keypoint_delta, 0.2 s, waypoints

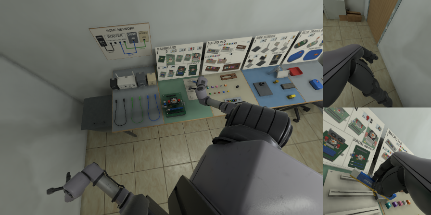R 330 829 566, 11 90 42, 32 -43 84, 0, tips 14 39 123, 21 55 125, 5 54 125, -12 43 55, -28 40 51. L -513 709 -183, -70 65 30, 2 -41 91, 96, tips 15 12 123, 26 -105 124, 5 -106 125, -16 -106 122, -40 -102 103. Base. Camera 925, 0 93 36, 100 0 0

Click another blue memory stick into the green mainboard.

R491488488499498501496502494t508543471i498476488m500477485r500500500l500499501 L500500500 B500500500
